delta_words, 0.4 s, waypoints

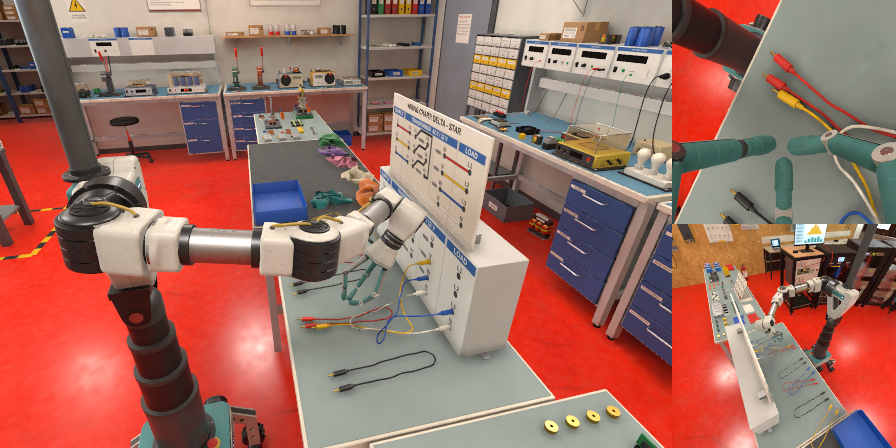R 30 701 846, -53 84 -10, 83 54 14, 11, tips 0 -15 198, 9 5 196, -10 5 197. Base. Camera 1619, -1 48 88, 100 1 0

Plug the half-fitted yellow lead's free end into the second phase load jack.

R left 72 down 82 away 12 tipnear 1 ccw 2 tipleft 5 open 16t500494502i508505503m492505502 B500500500
